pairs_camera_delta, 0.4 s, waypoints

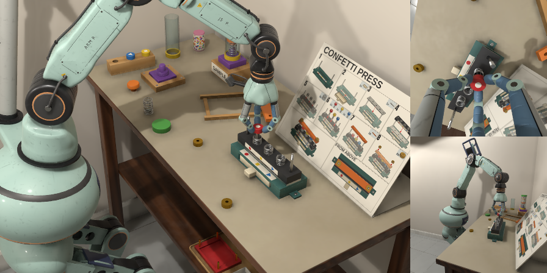R 144 -29 1725, -1 81 58, 85 -29 43, 24, tips 0 -21 146, 17 10 146, -17 10 146. Camera 1895, 0 -81 -59

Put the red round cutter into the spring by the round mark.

position x=+0 y=+8 z=+6 grip=-15 thumb thumb_x=+0 thumb_y=+9 thumb_z=-4 index index_x=-11 index_y=-6 index_z=-5 middle middle_x=+12 middle_y=-7 middle_z=-6
